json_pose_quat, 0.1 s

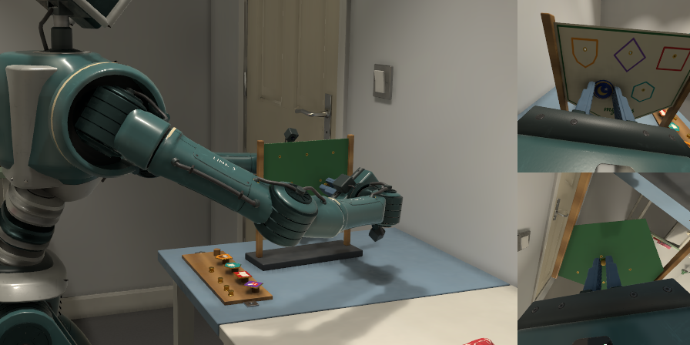R 578 -36 168, 2 100 -1, -77 1 -64, 10. L 581 19 170, -2 -100 0, -99 2 -16, 32. Base. Camera -292 -1390 522, 45 87 -20, 89 -46 1
{"right": {"position": [0.578, -0.036, 0.168], "rotation": [0.642, -0.639, 0.309, 0.291], "gripper": 0.010}, "left": {"position": [0.581, 0.019, 0.170], "rotation": [0.465, 0.452, -0.544, 0.532], "gripper": 0.032}, "base": [0.000, 0.000, 0.000]}

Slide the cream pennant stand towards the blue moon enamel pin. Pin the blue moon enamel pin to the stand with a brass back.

{"right": {"position": [0.580, -0.024, 0.172], "gripper": 0.000}, "left": {"gripper": 0.000}}
